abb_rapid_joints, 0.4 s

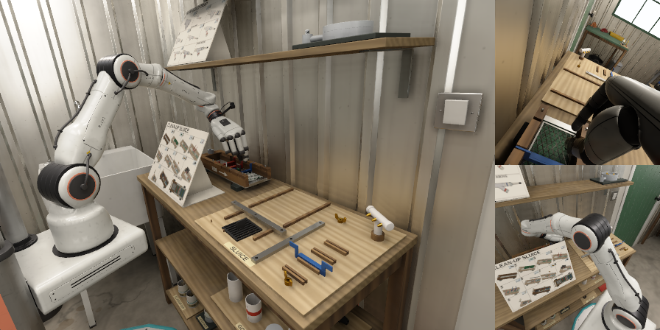R joints -5 33 83 -72 98 104, 676 -120 128, 15 -16 -98, -39 -92 10, 4, tips 22 48 177, 22 85 178, 9 63 104, -14 58 93, -30 56 84. Torso joints 478. Base. Camera -213 -814 483, 75 57 -33, 58 -81 -7
MoveAbsJ [-4.8,32.6,82.5,-72.5,97.8,104.5], vmax, fine, tool0;
g_MoveTo 3.9;
Set_thumb [21.6,48.4,176.6];
Set_index [22.2,84.7,178.2];
Set_middle [9.2,62.6,103.5];
Set_ring [-14.1,58.0,92.6];
Set_little [-30.4,56.3,83.6];
Set_torso [478.3];
Set_base [0.0,0.0,0.0];

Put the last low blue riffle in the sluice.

MoveAbsJ [4.7,27.8,86.3,-71.4,85.1,96.0], vmax, fine, tool0;
g_MoveTo 3.6;
Set_thumb [21.6,48.3,176.6];
Set_index [22.1,84.7,178.1];
Set_middle [9.2,62.5,105.2];
Set_ring [-14.1,57.1,93.4];
Set_little [-29.8,55.3,84.0];
Set_base [-0.1,0.0,0.0];
